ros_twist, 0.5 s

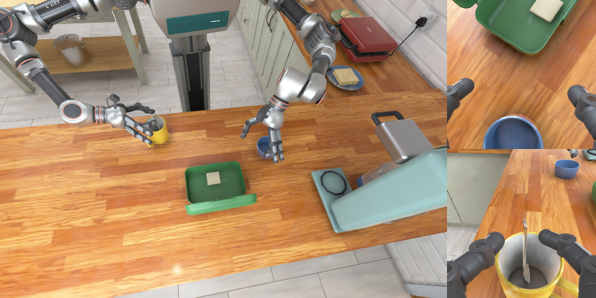R 443 -281 127, 8 95 -31, 100 -6 7, 34, tips 0 -26 145, 23 103 129, 0 25 147, -23 103 129. L 667 50 122, 30 -48 -83, -92 -37 -12, 95, tips 0 57 145, 23 -102 130, 0 -56 147, -23 -101 130. Base. Camera 983 -213 742, -46 20 -86, 33 94 5

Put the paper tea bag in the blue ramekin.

right_twist: {linear: {x: -0.012, y: -0.145, z: 0.126}, angular: {x: 0.00, y: 0.00, z: 0.00}}
right_gripper: {position: 0.034}
right_thumb: {thumb_x: 0.000, thumb_y: 0.000, thumb_z: 0.000}
right_index: {index_x: 0.000, index_y: 0.000, index_z: 0.000}
right_middle: {middle_x: 0.000, middle_y: 0.000, middle_z: 0.000}
right_ring: {ring_x: 0.000, ring_y: 0.000, ring_z: 0.000}
left_twist: {linear: {x: 0.000, y: 0.000, z: 0.000}, angular: {x: 0.00, y: 0.00, z: 0.00}}
left_gripper: {position: 0.095}
left_thumb: {thumb_x: 0.000, thumb_y: 0.000, thumb_z: 0.000}
left_index: {index_x: 0.000, index_y: 0.000, index_z: 0.000}
left_middle: {middle_x: 0.000, middle_y: 0.000, middle_z: 0.000}
left_ring: {ring_x: 0.000, ring_y: 0.000, ring_z: 0.000}
cmd_vel: {linear: {x: 0.000, y: 0.000}, angular: {z: 0.000}}
